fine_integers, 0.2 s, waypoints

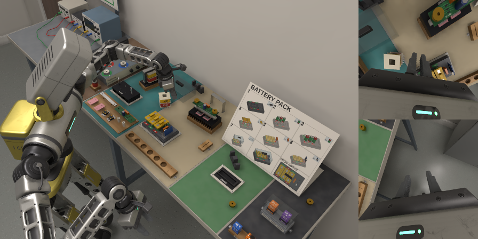R 429 -301 153, 42 -5 -90, -12 -99 0, 40. L 453 380 126, 28 4 -96, 14 -99 0, 11. Base. Camera 575 -813 1186, -6 70 -71, 100 9 1
42948,-30077,15306,30359,-1875,6784,4033,45349,37964,12612,-30786,-2097,-4526,1051,0,0,0

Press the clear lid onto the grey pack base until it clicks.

42944,-30069,15316,30354,-1875,6785,4033,45442,41233,12843,-31036,449,-4970,1051,-2,3,1
